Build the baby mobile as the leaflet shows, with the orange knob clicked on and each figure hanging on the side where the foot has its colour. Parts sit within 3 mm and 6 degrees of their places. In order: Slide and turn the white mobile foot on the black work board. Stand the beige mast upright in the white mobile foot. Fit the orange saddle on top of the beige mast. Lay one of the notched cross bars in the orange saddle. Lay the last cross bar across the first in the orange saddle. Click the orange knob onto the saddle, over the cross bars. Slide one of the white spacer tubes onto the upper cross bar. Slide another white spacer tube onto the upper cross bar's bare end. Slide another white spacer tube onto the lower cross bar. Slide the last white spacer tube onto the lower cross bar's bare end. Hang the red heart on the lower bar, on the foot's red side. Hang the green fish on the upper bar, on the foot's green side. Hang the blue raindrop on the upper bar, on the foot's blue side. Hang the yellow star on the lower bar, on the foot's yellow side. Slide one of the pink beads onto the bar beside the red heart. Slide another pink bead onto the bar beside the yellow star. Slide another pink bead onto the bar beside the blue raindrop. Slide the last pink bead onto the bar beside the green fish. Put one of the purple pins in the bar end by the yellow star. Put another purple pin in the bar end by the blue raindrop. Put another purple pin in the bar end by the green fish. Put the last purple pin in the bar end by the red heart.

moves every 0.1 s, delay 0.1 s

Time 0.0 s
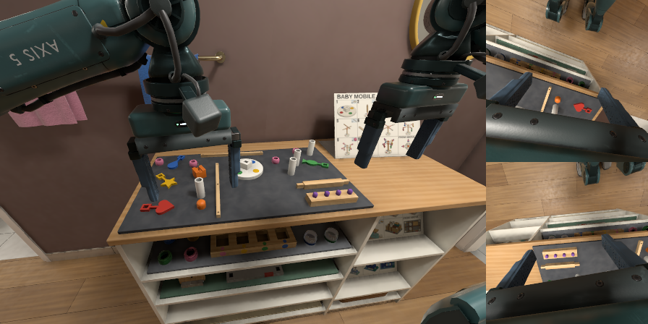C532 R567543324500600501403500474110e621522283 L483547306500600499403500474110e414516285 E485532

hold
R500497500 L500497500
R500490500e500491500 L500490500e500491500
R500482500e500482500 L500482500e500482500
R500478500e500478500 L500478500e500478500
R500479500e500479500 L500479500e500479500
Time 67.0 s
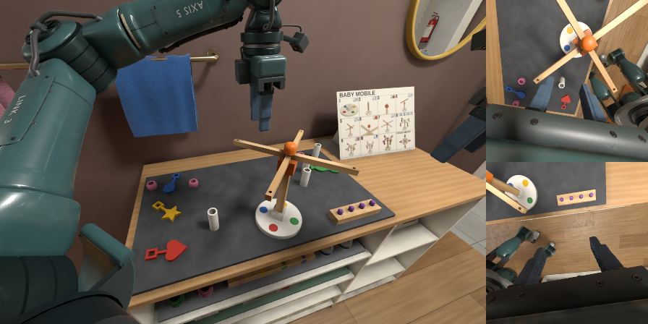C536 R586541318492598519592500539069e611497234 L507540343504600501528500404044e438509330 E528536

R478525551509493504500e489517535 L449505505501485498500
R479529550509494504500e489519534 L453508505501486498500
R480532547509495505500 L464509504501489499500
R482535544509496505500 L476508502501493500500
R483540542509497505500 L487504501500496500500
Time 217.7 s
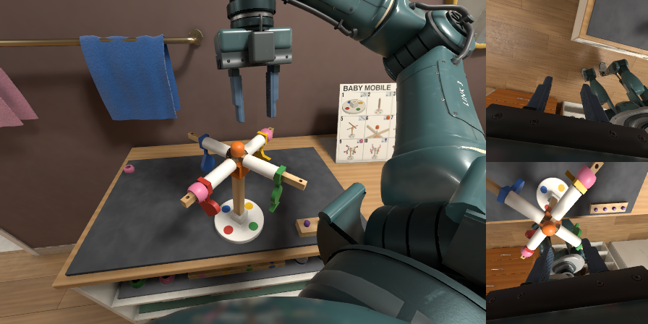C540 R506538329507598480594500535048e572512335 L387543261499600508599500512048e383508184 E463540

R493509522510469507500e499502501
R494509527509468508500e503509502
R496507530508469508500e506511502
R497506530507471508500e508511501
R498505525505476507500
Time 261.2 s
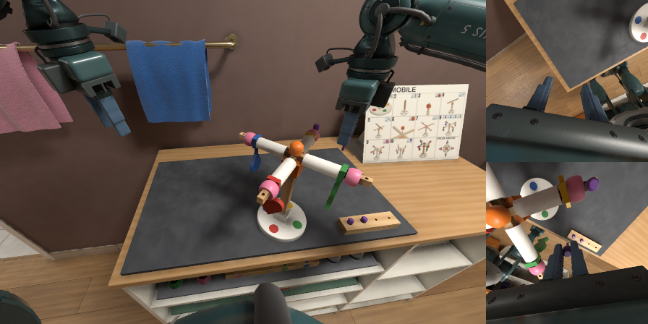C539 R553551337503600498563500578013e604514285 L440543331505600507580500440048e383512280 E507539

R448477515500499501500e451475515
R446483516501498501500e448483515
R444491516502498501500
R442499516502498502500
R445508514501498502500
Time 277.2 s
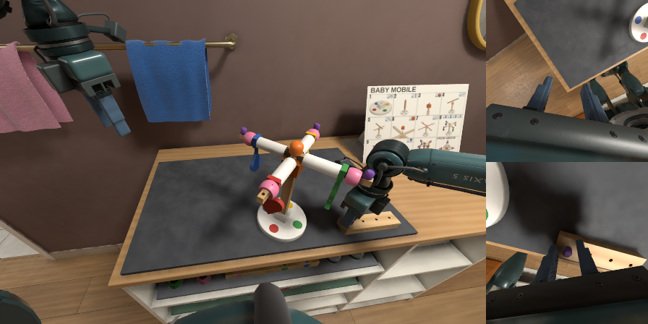C539 R574611325501600500579499561031e622536271 L441543331505600507580500440048e383512280 E507539

R501500500
hold
hold
hold
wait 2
R500490500e500493499
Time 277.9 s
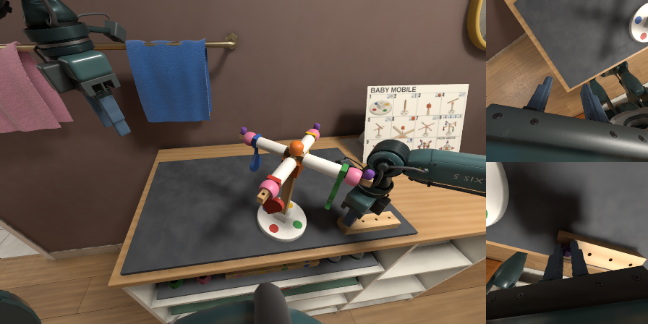C539 R574611325500600500579499561014e623537271 L441543331505600507580500440048e383512280 E507539

R500480500e501489497
R500476500500499500500e501490497
R501475500500497500500e501492497
R503468501500492500500e501489496
R504460500499486500500e501487495
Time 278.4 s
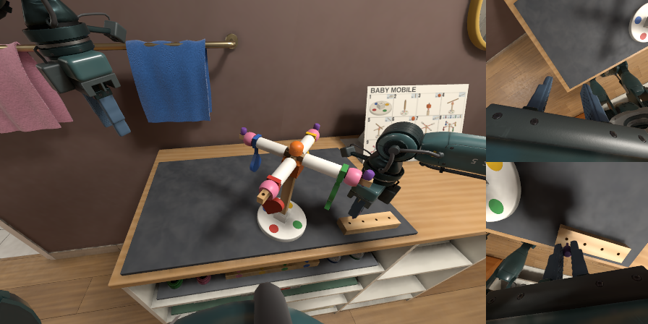C539 R574601325500600501578499563014e623532270 L441543331505600507580500440048e383512280 E507539

R503451501499482500500e500482495
R501444501500479500500
R496441500500477500500
R491442499500476500500
R485444499500475500500
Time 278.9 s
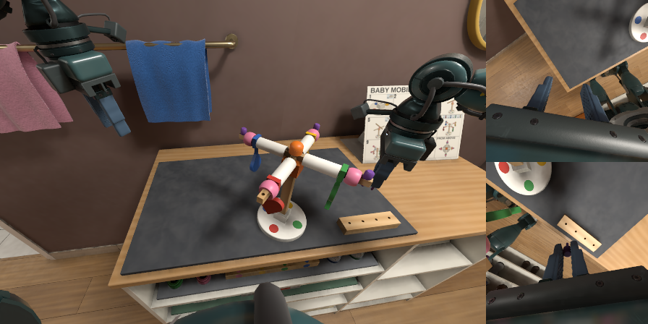C539 R574570325500600501548499588014e623523267 L441543331505600507580500440048e383512280 E507539

R478446497500474500500e485476509
R468451495500473501500
R461457493500472502500
R455467490500471502500
R450476488500471501500
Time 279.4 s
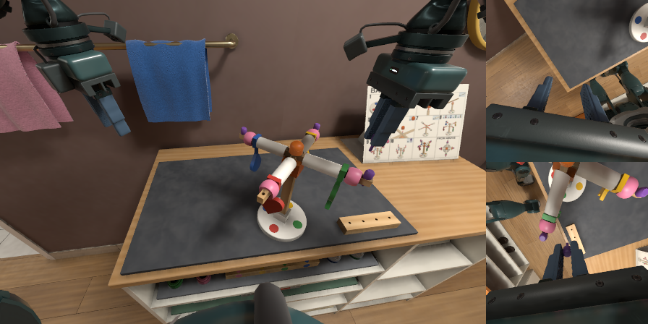C539 R558543322498600501497499600014e614511273 L441543331505600507580500440048e383512280 E507539

R446486485499472501500e470485520
R444496482499472501500e470488519
R445505480500472501500
R448513478500472500500
R452519477500473500500
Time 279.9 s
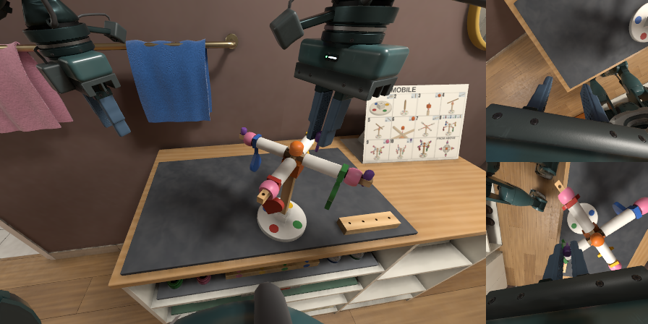C539 R528539313498600499445500584014e597504284 L441543331505600507580500440048e383512280 E507539

R459522477501475499500
R469521480501479499500
R479516486501486500500
R490509493501493500500
R498502498500498500500
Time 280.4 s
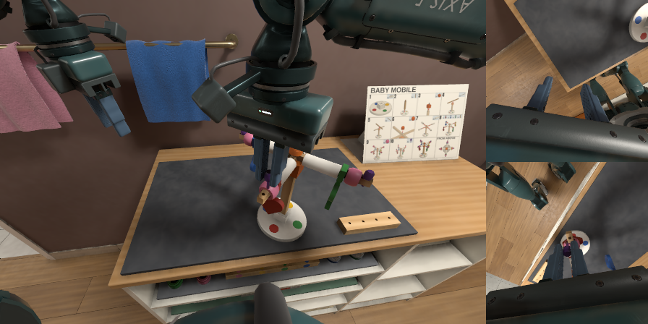C539 R510550303500600500418500557014e584506293 L441543331505600507580500440048e383512280 E507539

hold
R500500500
R500501501
R499505502501501500500
R497508503501502500500e499499500
R498508502
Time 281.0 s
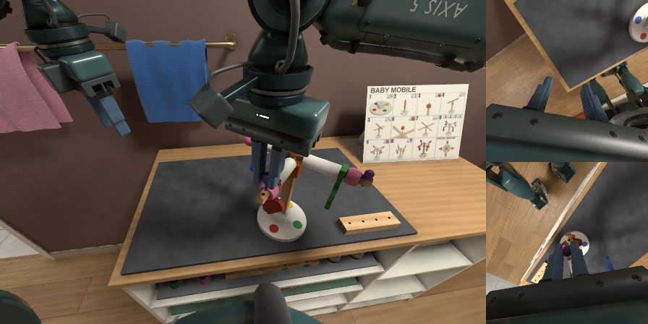C539 R509551303500600500418500557014e583507293 L441543331505600507580500440048e383512280 E507539

R499506501
R500504500
R500502499
hold
R501501500
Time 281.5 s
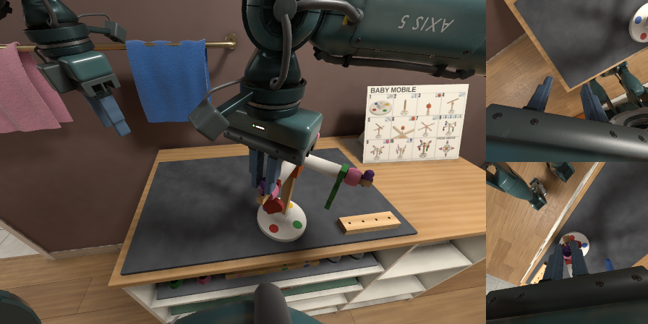C539 R509553303500600501418500558014e583507294 L440543331505600507580500440048e383512280 E507539

R501501501
R500501502
R499501501
R499501500
hold
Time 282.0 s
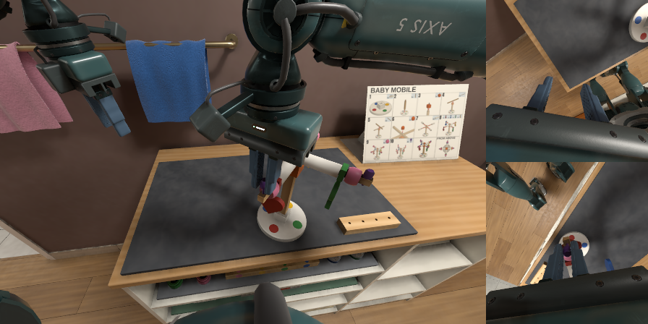C539 R509554304500600501418500558014e583507294 L440543331505600507580500440048e383512280 E507539

R500501499
hold
hold
hold
R501504500
R501508500
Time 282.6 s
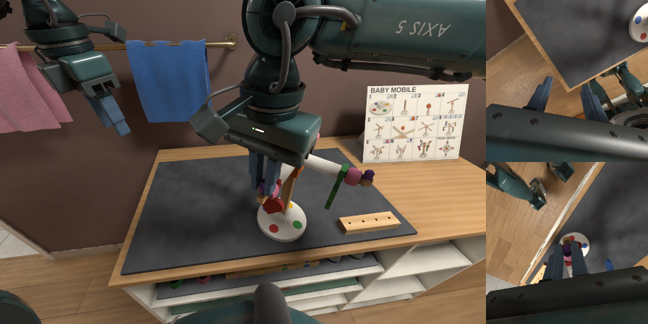C539 R509554303500600501418500558014e583507294 L441543331505600507580500440048e383512280 E507539

R501508500500499500500
R501506499
R501504499
R501501500500499500517
hold
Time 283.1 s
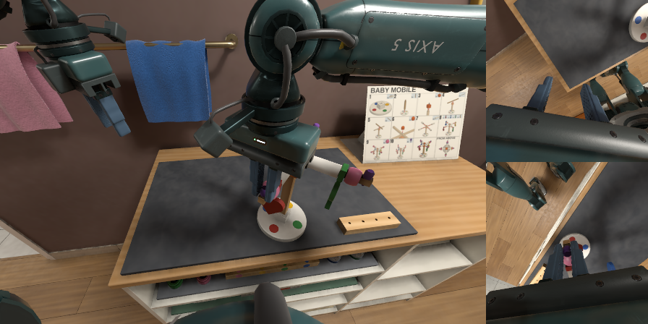C539 R509558303500600501418500557015e583509294 L441543331505600507580500440048e383512280 E507539

R500500500
hold
hold
hold
R500489500
R501478500500501500500
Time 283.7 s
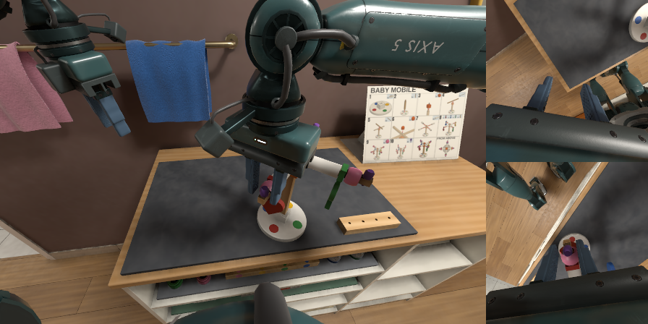C539 R509558303500600501417500556031e584509294 L441543331505600507580500440048e383512280 E507539

R503476499500504500500
R507480498500509500500
R514482498500515500500
R520483497500521500500
R526483497500527501500e523489481
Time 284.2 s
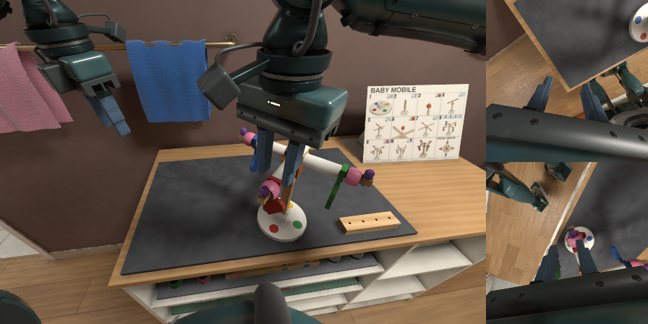C539 R514546302500600501429500570031e586504291 L441543331505600507580500440048e383512280 E507539

R530484498499532501500e526489477
R533485499499533500500
R535488501499533500500
R536491502500533500500
R537493503500533501500
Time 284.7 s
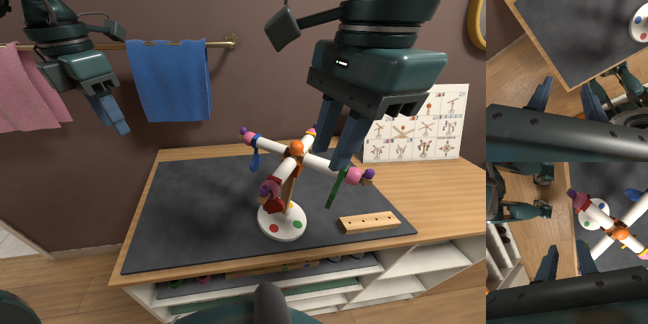C539 R530538302498600500476500597031e600500279 L441542331505600507580500440048e383512280 E507539

R538496505500533501500
R538498506500532501500e524504476
R539500507500532501500e523505475
R541501508500533501500
R542503509501533501500
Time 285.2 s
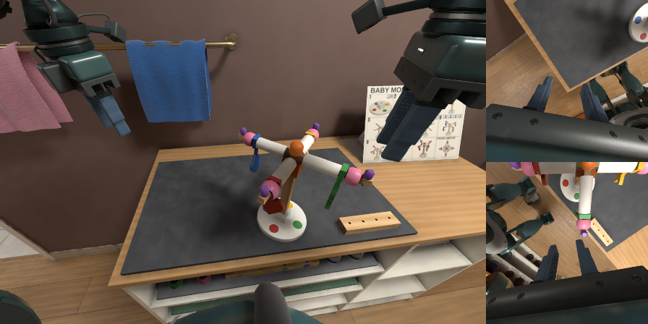C539 R553536305496600502544500590031e614502266 L441543331505600507580500440048e383512280 E507539

R542504510501532500500
R542505511501532501500
R540505511502530501500
R532504509502524500500
R522502507501517500500
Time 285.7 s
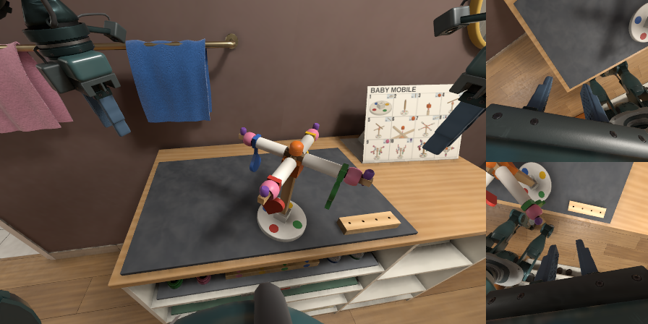C539 R576539310496600507587501549031e624510255 L440543331505600507580500440048e383512280 E507539

R511501504501508500500
hold
hold
R500499500500500500500
Re499496498
hold
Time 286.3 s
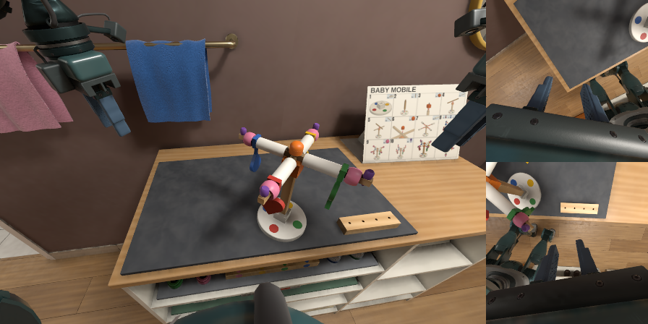C539 R580539312496600508592500539031e626512253 L440543331505600507580500440048e383512280 E507539

hold
hold
hold
hold
hold
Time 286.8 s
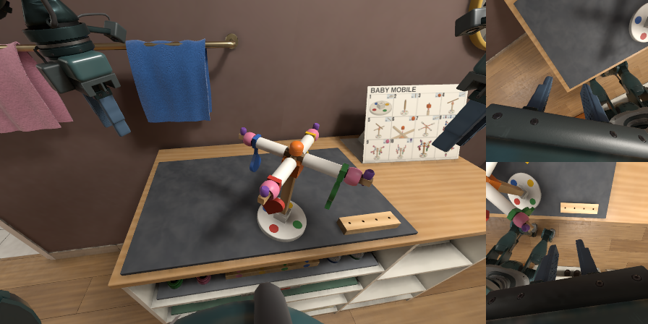C539 R580539312496600508592500539031e626511252 L441543331505600507580500440048e383512280 E507539

hold
hold
hold
hold
hold
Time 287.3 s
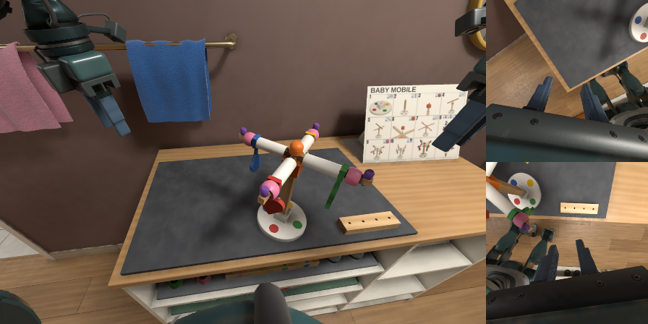C539 R580539312496600508592500539031e626511252 L441543331505600507580500440048e383512280 E507539

done
